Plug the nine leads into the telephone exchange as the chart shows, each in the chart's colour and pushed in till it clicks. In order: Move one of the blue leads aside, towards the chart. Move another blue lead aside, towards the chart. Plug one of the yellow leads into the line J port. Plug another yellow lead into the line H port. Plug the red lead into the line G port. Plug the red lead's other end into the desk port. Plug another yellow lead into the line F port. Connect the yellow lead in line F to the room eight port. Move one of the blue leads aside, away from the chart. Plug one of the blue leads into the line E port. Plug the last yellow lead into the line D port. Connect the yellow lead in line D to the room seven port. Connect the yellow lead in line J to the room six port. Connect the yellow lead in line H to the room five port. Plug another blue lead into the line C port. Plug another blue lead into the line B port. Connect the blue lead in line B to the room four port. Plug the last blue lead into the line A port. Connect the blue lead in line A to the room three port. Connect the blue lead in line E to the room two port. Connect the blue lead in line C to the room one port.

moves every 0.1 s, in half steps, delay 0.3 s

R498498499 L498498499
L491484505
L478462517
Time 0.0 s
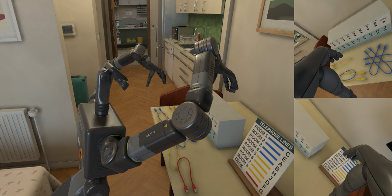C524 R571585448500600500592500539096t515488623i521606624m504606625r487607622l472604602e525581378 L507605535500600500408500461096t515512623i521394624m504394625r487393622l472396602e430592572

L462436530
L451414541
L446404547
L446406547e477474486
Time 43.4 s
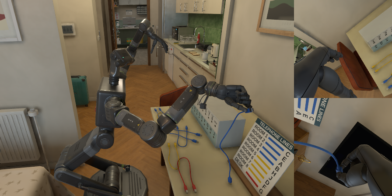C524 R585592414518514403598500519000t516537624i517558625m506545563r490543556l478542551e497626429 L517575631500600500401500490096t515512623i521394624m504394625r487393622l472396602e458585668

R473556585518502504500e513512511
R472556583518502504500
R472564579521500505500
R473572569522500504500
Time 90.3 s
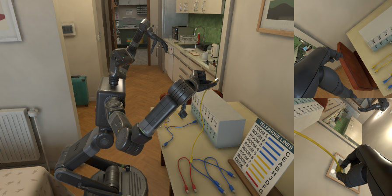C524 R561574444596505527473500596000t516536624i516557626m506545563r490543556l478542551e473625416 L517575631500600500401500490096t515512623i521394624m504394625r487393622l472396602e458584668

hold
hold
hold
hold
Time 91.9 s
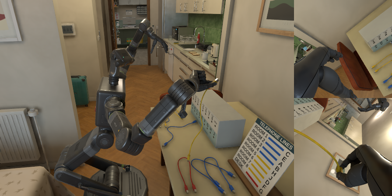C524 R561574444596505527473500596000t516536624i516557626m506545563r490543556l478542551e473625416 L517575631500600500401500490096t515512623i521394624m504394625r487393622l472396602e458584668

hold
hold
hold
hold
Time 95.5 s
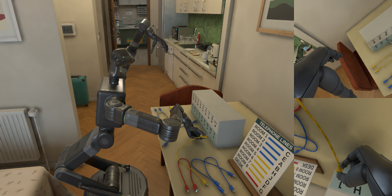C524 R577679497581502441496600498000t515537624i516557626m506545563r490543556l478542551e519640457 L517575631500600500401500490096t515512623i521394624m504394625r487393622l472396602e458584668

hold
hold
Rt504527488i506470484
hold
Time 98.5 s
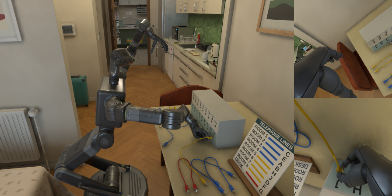C524 R585680498581505441495600501000t515536624i516557626m506545563r490543556l478542551e522627463 L517575631500600500401500490096t515512623i521394624m504394625r487393622l472396602e458584668

hold
R504496500499502503500t505535482i508463477
R508494502499504507500t505537480i509461475
R511494503499504507500t505538480
R513494500499502507500
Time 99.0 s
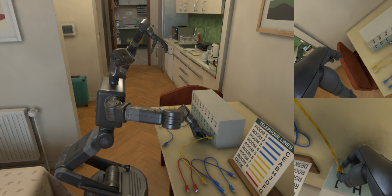C524 R585681498581505441495600501000t515536624i516557626m506545563r490543556l478542551e522627463 L517575631500600500401500490096t515512623i521394624m504394625r487393622l472396602e458584668

R513494500501500506500
R515494499500500504500
R520494499499500503500
R520494498499498503500
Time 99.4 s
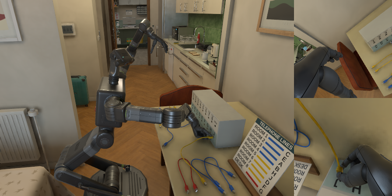C524 R587680499579509439489599501000t516537624i516557625m506545563r490543556l478542551e523627465 L517575631500600500401500490096t515512623i521394624m504394625r487393622l472396602e458584668

R517496498
hold
Rt502535481i509459474
hold
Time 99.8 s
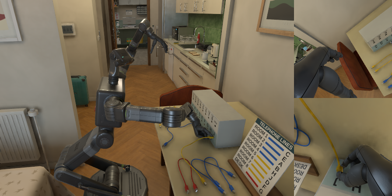C524 R588680499578512439486599500000t517538624i516558626m506545563r490543556l478542551e523627467 L517575631500600500401500490096t515512623i521394624m504394625r487393622l472396602e458584668

Rt501533483i508461476
R503496496t501530485i508463478
R494498497t500523490i505471486
Rt500508498i501490497
R495496498t501500500i500501500
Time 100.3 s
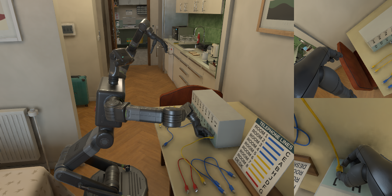C524 R588680499579512439485599500000t517538624i516558626m506545563r490543556l478542551e523627466 L517575631500600500401500490096t515512623i521394624m504394625r487393622l472396602e458584668

Rt501500500i500502500
Rt501499499i500502499
Rt501498499i500501499
Rt500495500i500504500m500500502r500499501l500499501
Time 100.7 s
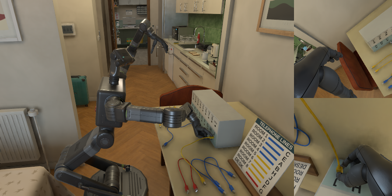C524 R588680499579511440486599500002t517536624i516560626m506545563r490543556l478542551e523627466 L517575631500600500401500490096t515512623i521394624m504394625r487393622l472396602e458584668

Rt499492501i499508500m500500504r500499502
Rt498493501i499505500m500499504r500498506l501498505
Rm500499507r500499504l501499504
Rm500500504l501498504
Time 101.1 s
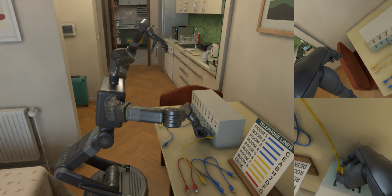C524 R587680499579511439486599500007t517533624i516563626m507545564r490542556l478541551e523627466 L517575631500600500401500490096t515512623i521394624m504394625r487393622l472396602e458584668

Rm500501504r500498503l501500504
Rm500500502r500498503
Rm500500502r500499503
R496498500m500500502r500500502l500500501
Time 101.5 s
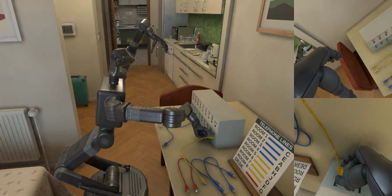C524 R587680499579511439486599500014t516527625i515567626m507544570r490541561l478539556e523627466 L517575631500600500401500490096t515512623i521394624m504394625r487393622l472396602e458584668

R486496508e503492505
R472492515r500501501l500500501
R451480522500490500500m499500501r500501501
R430466522500480500500
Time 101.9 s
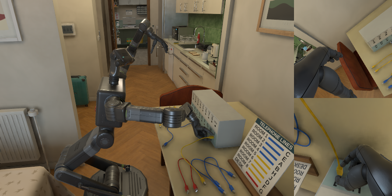C524 R587680499579512439486599500014t516527625i515567626m507544573r490539565l479539559e523627466 L517575631500600500401500490096t515512623i521394624m504394625r487393622l472396602e458584668

R422452508500466500500
R423440492500454500500
R424436482500448500500
R423434480500446500500
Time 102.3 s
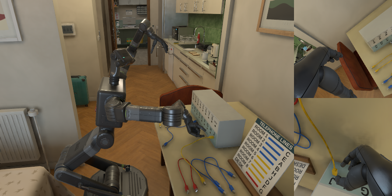C524 R575675504585512448486599499014t516527625i515567626m506544574r490540566l478539560e522623463 L517575632500600500401500490096t515512623i521394624m504394625r487393622l472396602e458585668

R426434481500446500500e416468402
R430436483499448498500
R442446486499456498500
R463462490500470500500
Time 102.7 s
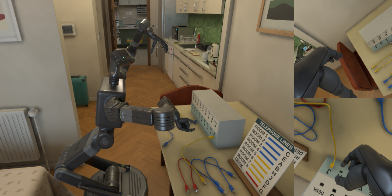C524 R560662502598512484487599494014t516527625i515567626m506544574r490540566l478539560e511616444 L517575631500600500401500490096t515512623i521394624m504394625r487393622l472396602e458585668

R484482495
R496494500500496500500
hold
hold
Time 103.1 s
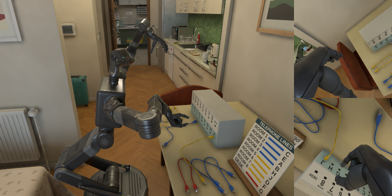C524 R549652501599511512490599491014t516527625i515567626m506544574r490540566l478539560e493614428 L517575631500600500401500490096t515512623i521394624m504394625r487393622l472396602e458585668

B501501499
B505505490
R500498500 B513513473
B521522456
